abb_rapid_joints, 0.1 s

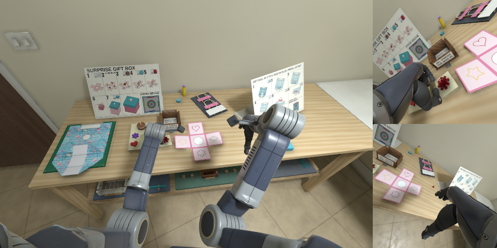R joints -40 40 49 112 -24 -99 -20, 500 -192 999, 1 1 -100, 100 -5 1, 96, tips 15 -12 123, 21 106 124, 4 106 125, -13 107 122, -28 104 102. L joints -18 29 12 70 -21 -59 22, 623 156 822, 7 3 -100, -97 -23 -8, 10, tips 17 -29 106, 18 -64 107, 6 -44 73, -10 -40 65, -21 -39 58. Torso joints 610. Base. Camera 114 3 1472, 69 4 -73, 5 -100 0
T_ROB_R: MoveAbsJ [-40.2,39.9,48.6,112.0,-23.7,-98.6,-20.4], vmax, fine, tool0;
T_ROB_R: g_MoveTo 96.0;
T_ROB_R: Set_thumb [14.9,-12.0,123.1];
T_ROB_R: Set_index [21.1,105.6,124.3];
T_ROB_R: Set_middle [3.9,106.3,125.3];
T_ROB_R: Set_ring [-12.6,106.7,121.6];
T_ROB_R: Set_little [-28.2,104.3,102.2];
T_ROB_L: MoveAbsJ [-17.7,28.5,12.2,70.4,-21.3,-59.3,22.3], vmax, fine, tool0;
T_ROB_L: g_MoveTo 10.1;
T_ROB_L: Set_thumb [17.2,-29.0,105.7];
T_ROB_L: Set_index [17.7,-64.4,106.7];
T_ROB_L: Set_middle [6.2,-43.7,72.8];
T_ROB_L: Set_ring [-10.3,-40.3,64.6];
T_ROB_L: Set_little [-21.3,-39.0,58.5];
Set_torso [610.0];
Set_base [0.0,0.0,0.0];

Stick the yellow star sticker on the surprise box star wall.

T_ROB_L: MoveAbsJ [-17.6,28.5,12.2,70.4,-21.2,-59.2,22.3], vmax, fine, tool0;
T_ROB_L: g_MoveTo 11.9;
T_ROB_L: Set_thumb [17.3,-28.0,106.6];
T_ROB_L: Set_index [17.0,-65.9,107.7];
T_ROB_L: Set_middle [6.1,-44.0,73.4];
T_ROB_L: Set_ring [-10.3,-40.3,66.6];
T_ROB_L: Set_little [-21.0,-39.0,58.8];
